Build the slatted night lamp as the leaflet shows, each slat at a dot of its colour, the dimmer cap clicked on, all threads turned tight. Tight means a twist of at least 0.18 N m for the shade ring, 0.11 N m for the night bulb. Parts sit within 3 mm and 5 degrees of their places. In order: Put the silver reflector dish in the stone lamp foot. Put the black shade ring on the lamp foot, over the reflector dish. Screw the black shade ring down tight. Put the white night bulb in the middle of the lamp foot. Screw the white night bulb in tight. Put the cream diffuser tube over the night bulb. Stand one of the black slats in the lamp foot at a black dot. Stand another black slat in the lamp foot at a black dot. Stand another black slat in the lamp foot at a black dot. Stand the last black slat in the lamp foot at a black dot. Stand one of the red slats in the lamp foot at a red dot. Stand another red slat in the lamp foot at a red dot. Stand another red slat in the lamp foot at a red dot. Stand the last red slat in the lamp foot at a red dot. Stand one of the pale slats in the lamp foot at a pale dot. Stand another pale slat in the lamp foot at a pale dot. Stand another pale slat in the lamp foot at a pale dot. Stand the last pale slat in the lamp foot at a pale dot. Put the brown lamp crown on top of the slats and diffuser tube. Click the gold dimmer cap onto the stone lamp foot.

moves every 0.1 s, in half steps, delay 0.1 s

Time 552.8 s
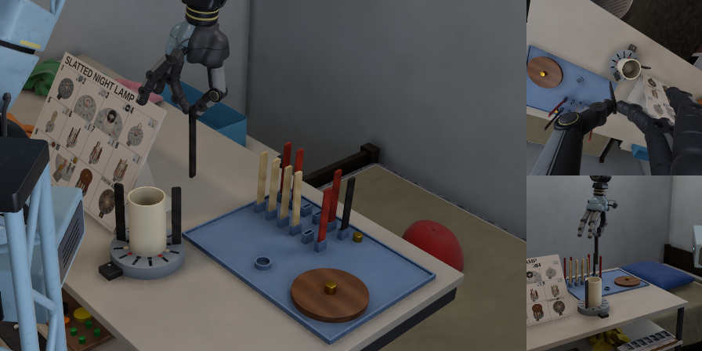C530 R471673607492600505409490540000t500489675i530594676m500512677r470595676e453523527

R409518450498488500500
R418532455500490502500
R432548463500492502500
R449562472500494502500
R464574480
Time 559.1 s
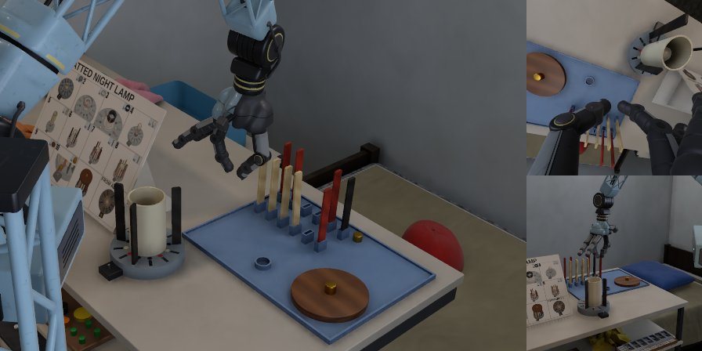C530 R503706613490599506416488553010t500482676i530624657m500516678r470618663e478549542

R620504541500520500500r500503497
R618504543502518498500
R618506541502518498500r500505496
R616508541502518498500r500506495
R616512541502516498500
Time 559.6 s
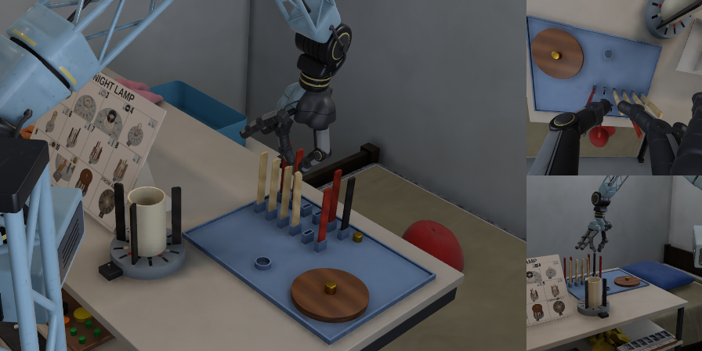C530 R531707623490599507426488566010t500482676i530624657m500516678r470617664e488561545

R611516538502512498500r500505496
R597522534502510498500r500505496
R575526528502508498500r500505496
R546530519r500503497
R523528509
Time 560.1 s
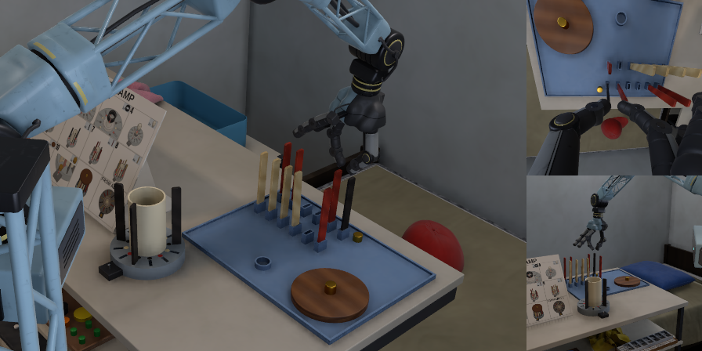C530 R557712632491599509432487573010t500482676i530624657m500516678r470623659e499583550

R508516503r500502498
hold
hold
hold
R498510500t500497500m500502500
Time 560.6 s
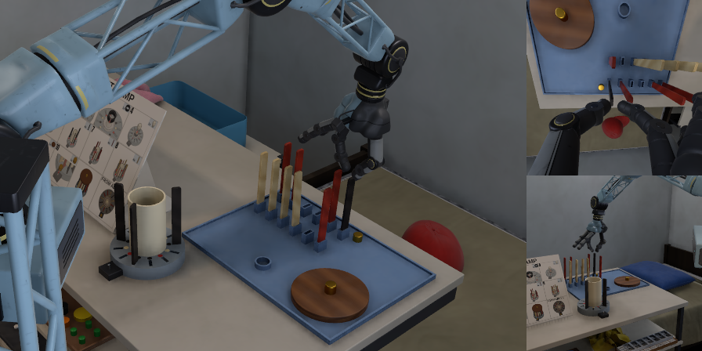C530 R559715632492599509432488573010t500482676i530624657m500516678r470625657e500588551

R498522500498502498500
R500528500496502498500t500498500
R500526500496502496500
R498516498
hold
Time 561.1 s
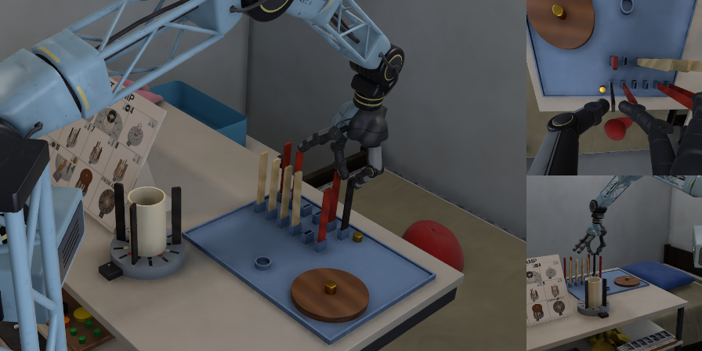C530 R559721632494600507433490574014t500480676i530624657m500518678r470625657e500591553

R500498500
hold
Rt500502500m500499500
Rt500505500m500495500
Rt500505500
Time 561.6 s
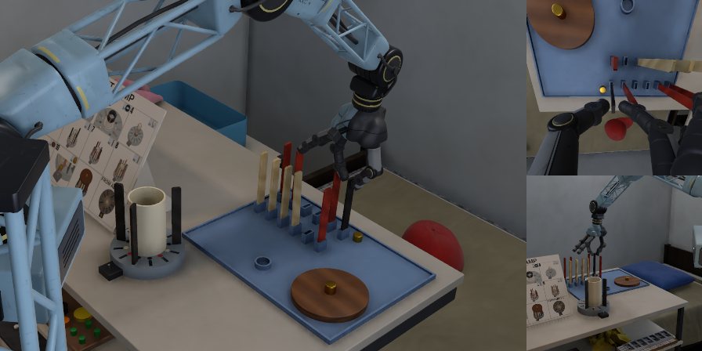C530 R559721632494600507433491574013t500481676i530624657m500517678r470625657e499591553

Rt500505500m500495500
Rt500505500m500495500
Rt500505500m500495500
Rt500502499m500496499
Rt500507496i500496504m500488494r500495504
Rt500512494i500493506m500481490r500493506
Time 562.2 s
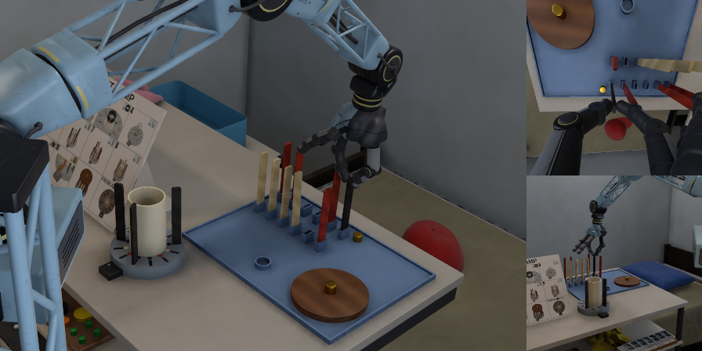C530 R559721632494600507433491574003t500486676i530624657m500512679r470625657e499591553

Rt500514493i500493506m500479489r500493506
R498500500t500514494i500492506r500492506
R496500504i500492506r500492506
R493500507i500492506r500492506
Ri500492505r500492505
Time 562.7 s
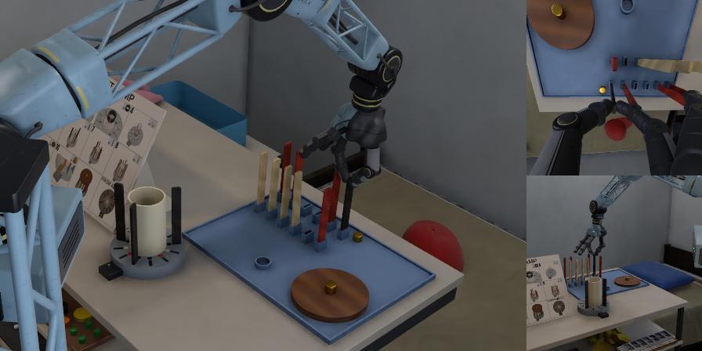C530 R558721632494600507433491574000t500487675i530615665m500510677r470614665e499591553

R498496502i500492505r500492505
R500482498i500492505r500492505
R500466500i500492505r500492505
R500454500i500492504r500493504
R498452500
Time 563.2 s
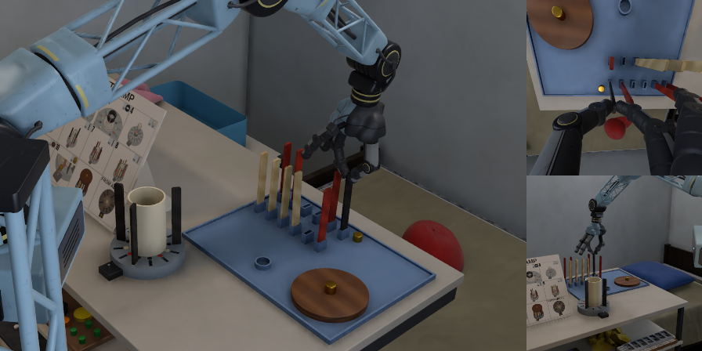C530 R558717633494600507433491574000t500487675i530603673m500510677r470603673e498588553

R488456495500498500500
R471464487500494502500i500497501r500498500e481454494
R446470478500490502500e473438489
R421476469500484500500i500498501r500498501e470426483
R402482461498476500500r500497501e466420476
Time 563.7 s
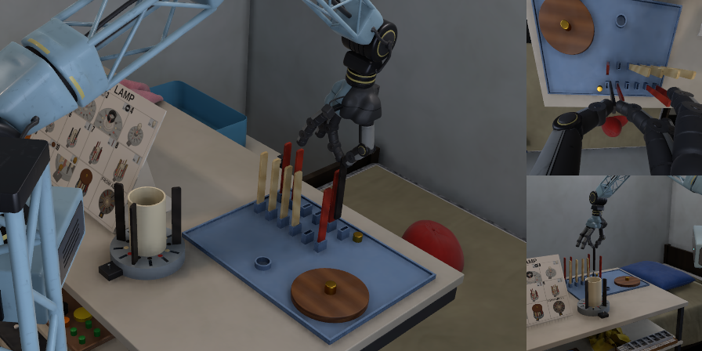C530 R552707631493600507430490571000t500487675i530596676m500510677r470597675e494576550

R390486456498470500500e466424476
R386492456500466502500e466430476
R384494455500462502500e466438476
R384496455498460502500
R384498453498458502500
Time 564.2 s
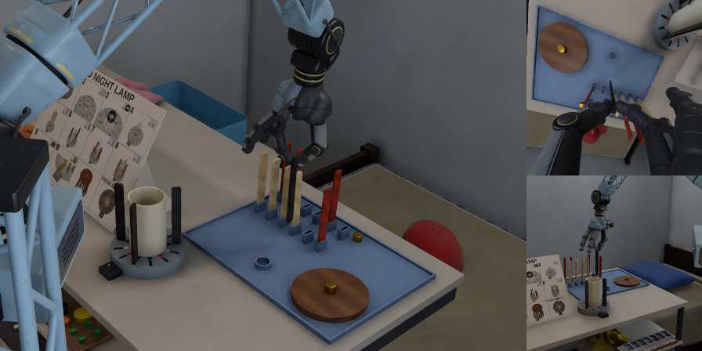C530 R523704619493600506413491549000t500487675i530595676m500510677r470594676e485556544

R384498455500458502500
R384498455500458502500
R384500455498460502500
R384502455498460502500
R384504453500462502500
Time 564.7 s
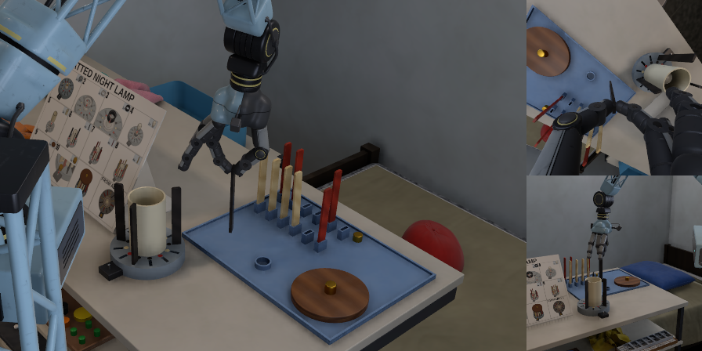C530 R492704607491600502401491513000t500487675i530595676m500510677r470594676e476544539

R386504454500466502500
R392510456498470502500
R400516461498476502500
R419522469500484502500
R442524478500488502500
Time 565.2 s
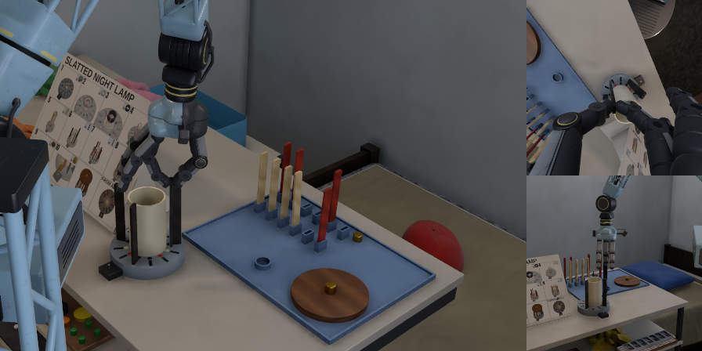C530 R463707595491600499402491483000t500487675i530595676m500510677r470594676e466537540

R469530487
R488534495
R498522500500500500500
R500508500
hold
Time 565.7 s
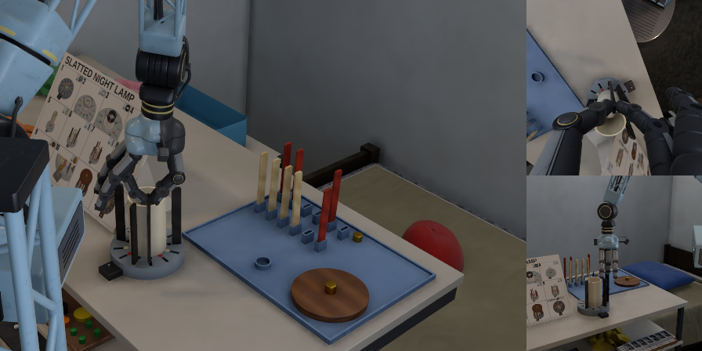C530 R454714592490600498403490478000t500487675i530595676m500510677r470594676e463540545

hold
hold
R502500504
R501502506500502498500
R499504506
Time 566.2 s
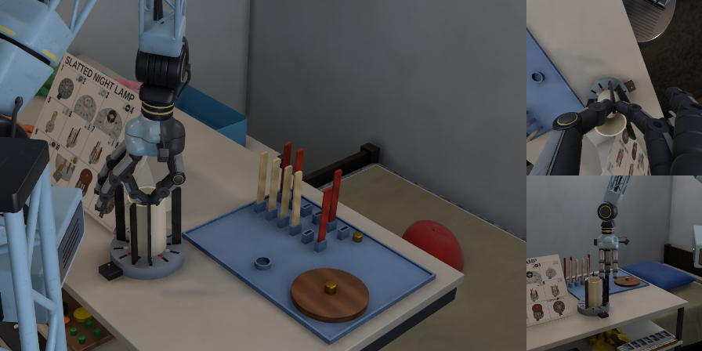C530 R454714592491600498403490478000t500487675i530595676m500510677r470594676e463541545

R500506502
R500506500
R500508498
R498510500
R498510500
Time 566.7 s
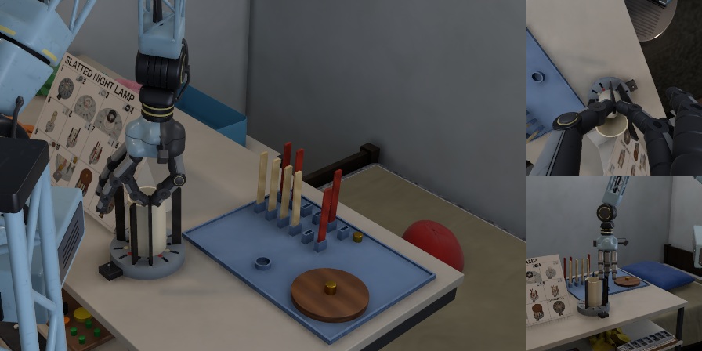C530 R455715593491600498403491479000t500487675i530595676m500510677r470594676e463542547

R500510500
R500510500
R500510500
R500508500
hold
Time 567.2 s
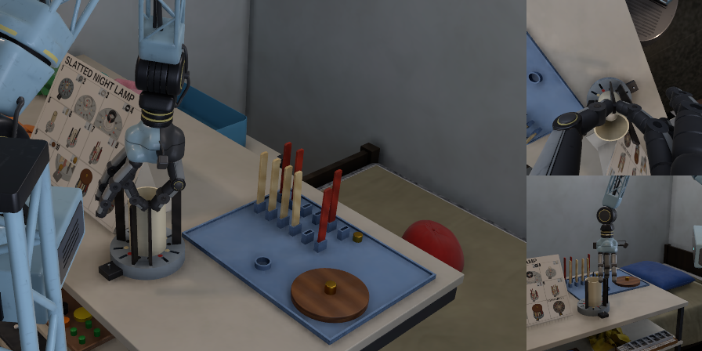C530 R454718593491600498403491479000t500487675i530595676m500510677r470594676e463544549

R500502498
hold
R500500500
hold
Rt500510496m500484493
Rt500503499m500495498
Rt500499500m500501500
hold
Rt500499500
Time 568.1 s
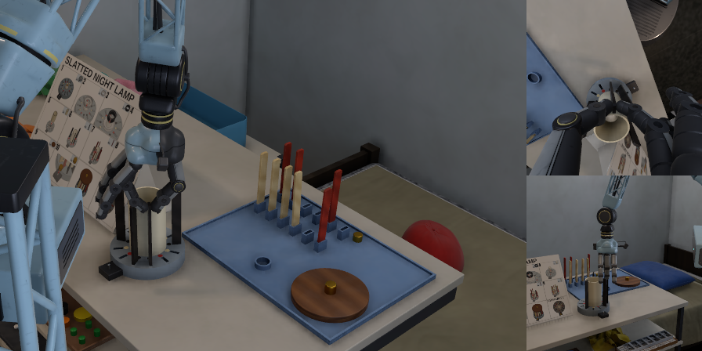C530 R454719593491600498403491479003t500486676i530595676m500512678r470594676e463544549

Rt500499500m500500499
Rt500498499m500502499
Rt500498499
hold
Rt500499500i500511494r500512494
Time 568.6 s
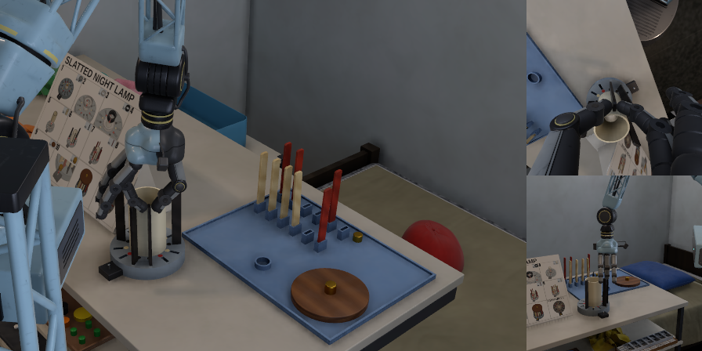C530 R454719593491600498403491479007t500484675i530595676m500514677r470594676e463544549

Rt500499501i500519490m500501501r500517491
R500492500t500499501i500520488r500521488
R500482500i500516489m500501501r500519487
R500470500i500507494
R502462500i500507495r500509493
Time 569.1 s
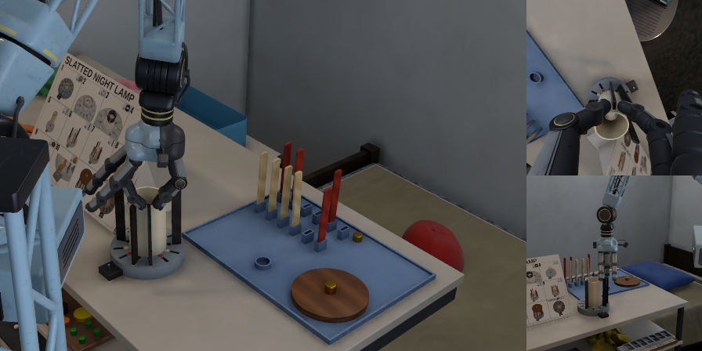C530 R455716593491600498403491479010t500482676i530614666m500516678r470617663e463543548

R514460503500504500500r500505496e497476474
R533464510500508500500i500506495r500503497e507482475
R560474519500514502500i500507494e525496476
R586482525500520502500r500501499e539506478
R607488532500530502500
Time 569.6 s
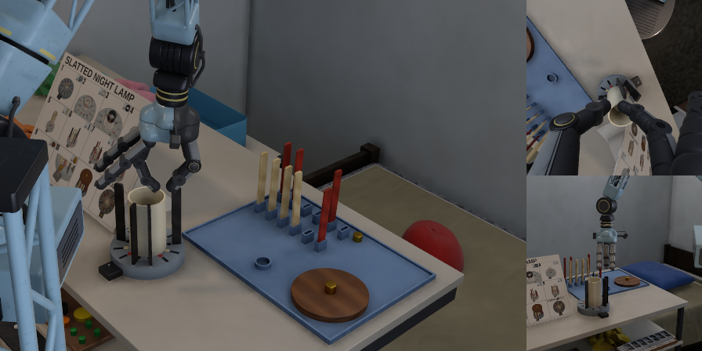C530 R464708596491600499401491486010t500482676i530622659m500516678r470624657e464538541

R619492535500538502500
R623496535500544500500
R623500535500548500500
R621502535500550500500
R623504535502550500500
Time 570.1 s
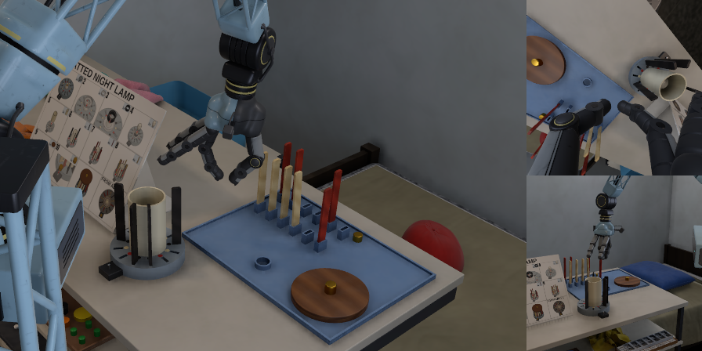C530 R495706605489599502404489524010t500482676i530624657m500516678r470625657e477544538

R623506537502548500500
R623508535502548500500
R621510535502544500500
R617514535502538498500
R603520529500530498500
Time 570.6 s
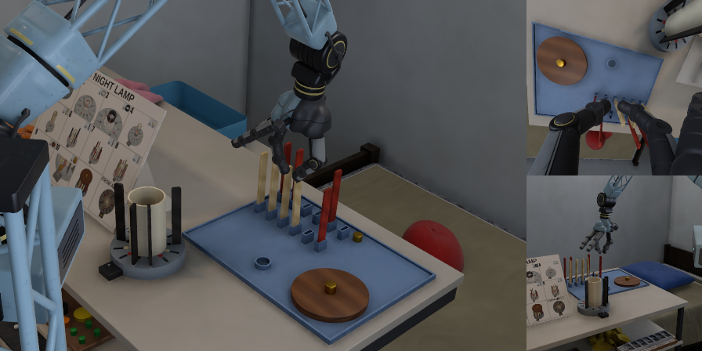C530 R528708615490599507423487562010t500482676i530624657m500516678r470625657e488557541

R584526525500522498500
R555530516502512498500
R529530509502506498500
R510520503
hold
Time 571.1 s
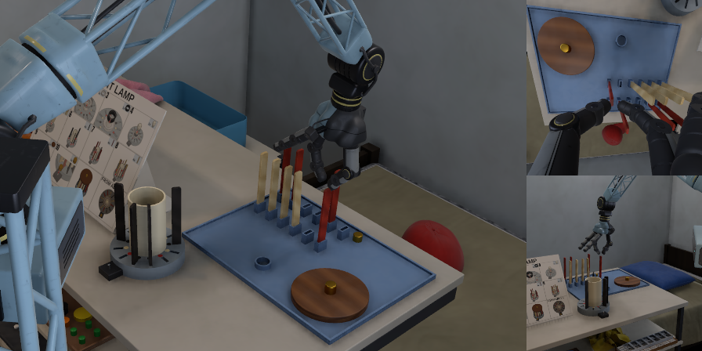C530 R545715619491599509433487573010t500482676i530624657m500516678r470625657e496571545

hold
hold
R498512500498500498500t500498500m500502500
R498524500496502498500t500497500
R498528500496502498500m500502500
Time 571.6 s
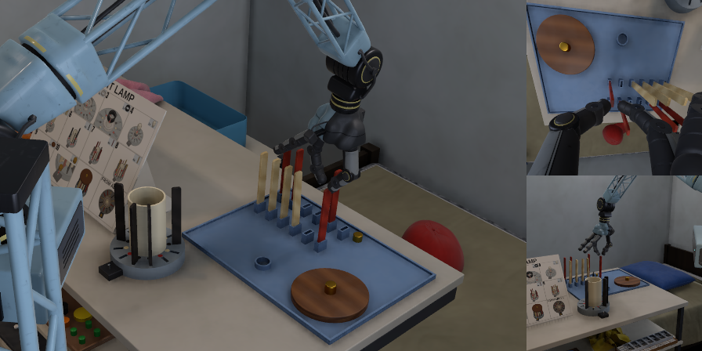C530 R545717620492599509433488573011t500482676i530624657m500516678r470625657e496572545

R500524500498502496500
R500514500498502498500
hold
hold
hold
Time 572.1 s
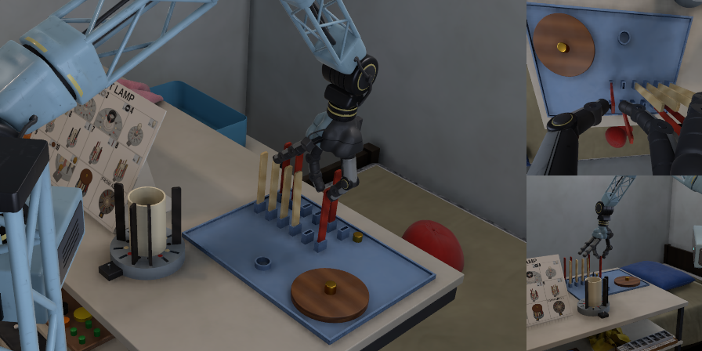C530 R545721620494600507434491575015t500480676i530624657m500518678r470625657e495575548

Rt500502500m500498500
Rt500505500m500495500
hold
Rt500505500m500495500
Rt500505500m500495500
Rt500505500m500495500
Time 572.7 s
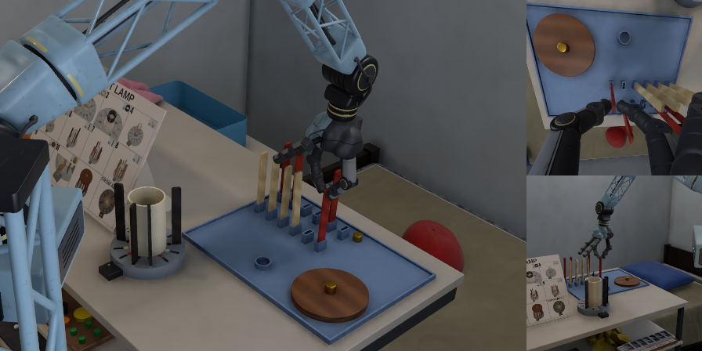C530 R545721620494600507434491575006t500484676i530624657m500513678r470625657e495575548

Rt500501499m500498499
Rt500505497i500499501m500490495r500497503
Rt500510495i500495504m500482491r500493506
Rt500514494i500491508m500479489r500493506
Rr500492506
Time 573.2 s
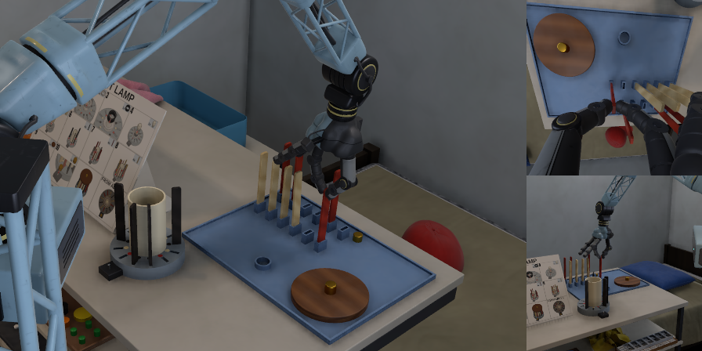C530 R545721620494600507434491575001t500486675i530621660m500510677r470621660e495575548

R496500504i500492506m500480490r500492506
R493500507i500492506r500492506
Ri500492506r500492505
R500498502i500492505r500492505
R500484498i500496503r500492505
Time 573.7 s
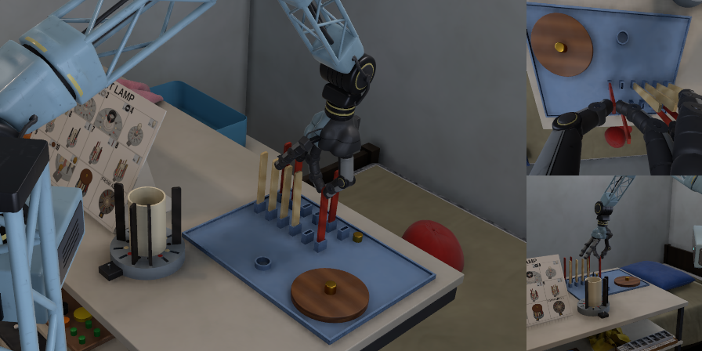C530 R544721621494600507434491575000t500487675i530610669m500510677r470609669e495575549

R500466500r500492505
R500454500i500498501r500492505
R500448500i500501499r500494503e485468492
R496444498e481462492
R490438499
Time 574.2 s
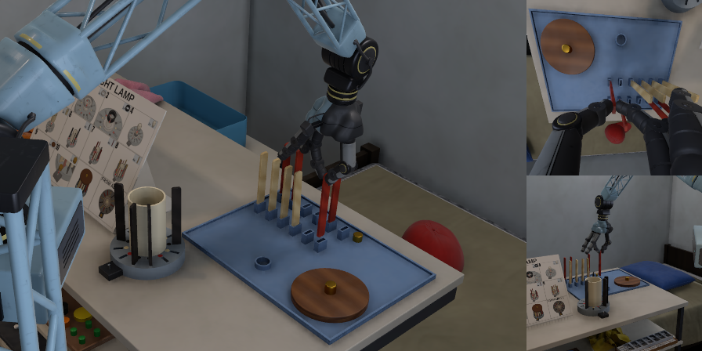C530 R544711620494600507434491574000t500487675i530603674m500510677r470598675e493569547

R480436496i500505497r500498501
R470436495
R457438491
R441442488
R427448484
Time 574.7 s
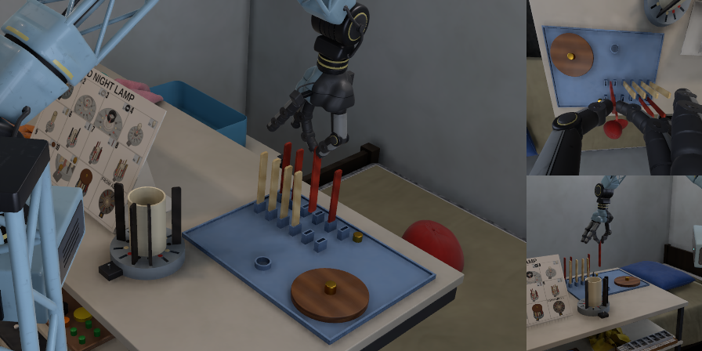C530 R536695619494600507434491575000t500487675i530607671m500510677r470596676e486556543

R416452481
R402456477
R390460476500498500500
R382466475
R380472475
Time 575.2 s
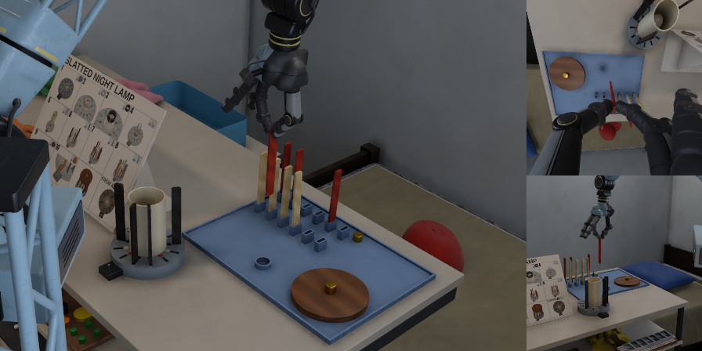C530 R511683613495600508433491574000t500487675i530607671m500510677r470596676e471538536

R380476473
R380480473498498502500
R380482473
R380482475
R380482473
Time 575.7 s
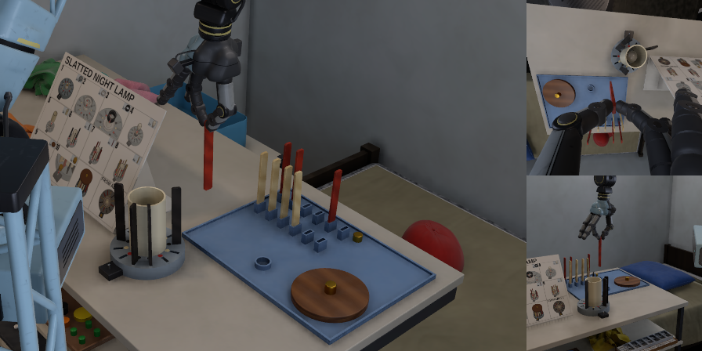C530 R478677606495600507433491574000t500487675i530607671m500510677r470596676e453525530

R382482473500498502500
R388490476
R398500479
R414520481
R427536484
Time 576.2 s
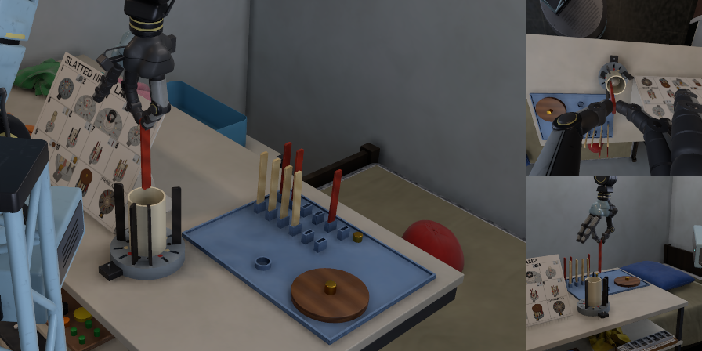C530 R449675600494600508432490573000t500487675i530607671m500510677r470596676e438517524

R447558488
R463574492
R479592494
R490598497
R496598498
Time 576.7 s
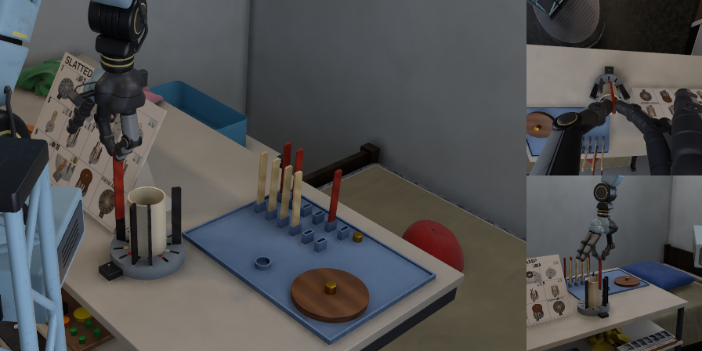C530 R438694597494600507432491573000t500487675i530607671m500510677r470596676e436523535

R500592498
R500572500
R500550500
R500524500
hold
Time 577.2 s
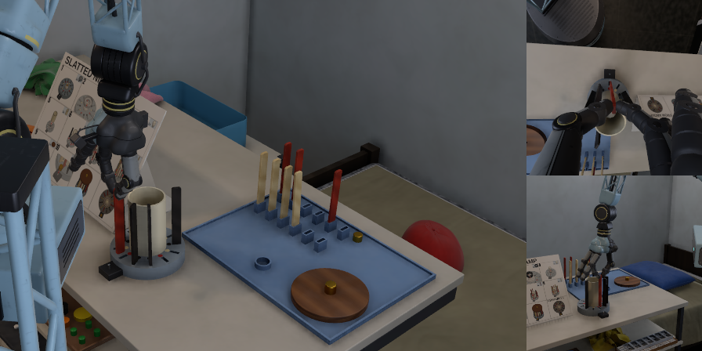C530 R438714597493600507432490573000t500487675i530607671m500510677r470596676e441536552

hold
hold
R500500500
R504502502498500498500
R506502505
R504504504
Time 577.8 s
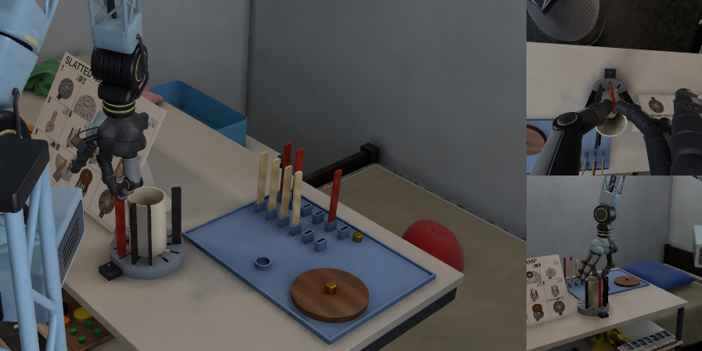C530 R438714598494600507432491573000t500487675i530607671m500510677r470596676e441537553

R502506500
R502508498
R500510500
R500510500
R500510500
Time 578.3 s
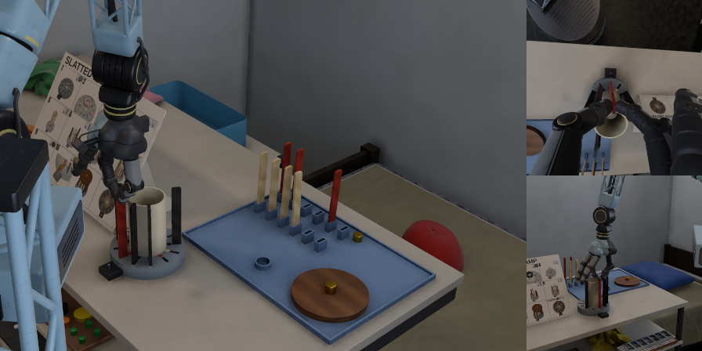C530 R438716598494600506432491573000t500487675i530607671m500510677r470596676e441539554

R500510500
R500510500
R500506500
hold
hold
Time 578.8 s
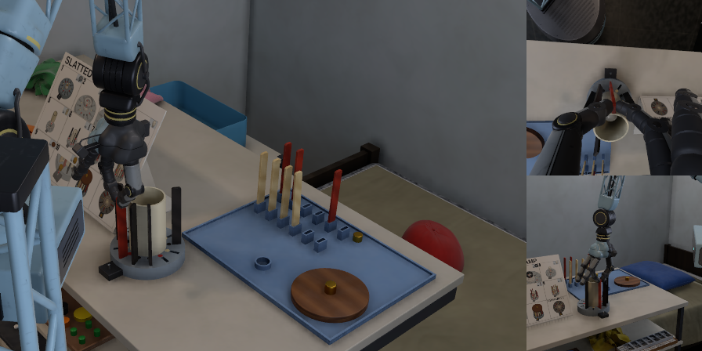C530 R438718598494600506432491573000t500487675i530607671m500510677r470596676e441540556

hold
Rt500510496m500485493
Rt500503499m500495498
Rt500499500m500501500
hold
Rt500499500
Rt500499500m500500499
